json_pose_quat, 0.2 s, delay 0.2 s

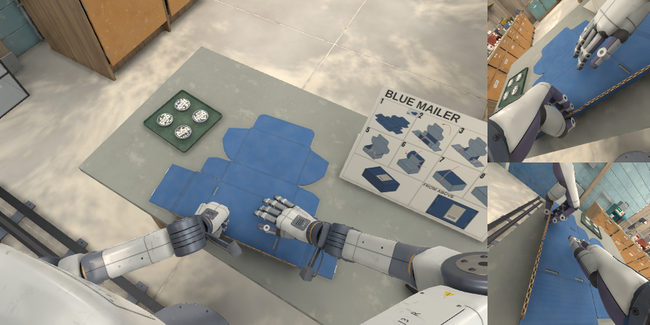R 443 -181 794, 7 17 -98, 30 94 19, 16, tips 55 104 74, 26 136 104, 4 134 119, -17 141 102, -40 123 85. L 379 -21 808, -6 -1 -100, -100 0 6, 0, tips 15 -33 123, 21 -45 122, 4 -47 123, -13 -47 121, -27 -49 110. Base. Camera 138 -201 1656, 47 21 -86, 39 -92 -1
{"right": {"position": [0.443, -0.181, 0.794], "rotation": [0.019, 0.153, 0.984, 0.092], "gripper": 0.016, "thumb": [0.055, 0.104, 0.074], "index": [0.026, 0.136, 0.104], "middle": [0.004, 0.134, 0.119], "ring": [-0.017, 0.141, 0.102], "little": [-0.040, 0.123, 0.085]}, "left": {"position": [0.379, -0.021, 0.808], "rotation": [0.023, 0.708, -0.706, -0.017], "gripper": 0.000, "thumb": [0.015, -0.033, 0.123], "index": [0.021, -0.045, 0.122], "middle": [0.004, -0.047, 0.123], "ring": [-0.013, -0.047, 0.121], "little": [-0.027, -0.049, 0.110]}, "base": [0.000, 0.000, 0.000]}

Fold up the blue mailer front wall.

{"right": {"position": [0.445, -0.214, 0.863], "rotation": [0.014, 0.153, 0.984, 0.086], "gripper": 0.028, "index": [0.027, 0.143, 0.098], "middle": [0.004, 0.151, 0.104], "ring": [-0.017, 0.146, 0.096]}, "left": {"position": [0.378, -0.020, 0.793], "rotation": [0.026, 0.709, -0.704, -0.025], "thumb": [0.018, -0.062, 0.110], "index": [0.020, -0.035, 0.117], "middle": [0.005, -0.043, 0.121], "ring": [-0.012, -0.043, 0.119]}}
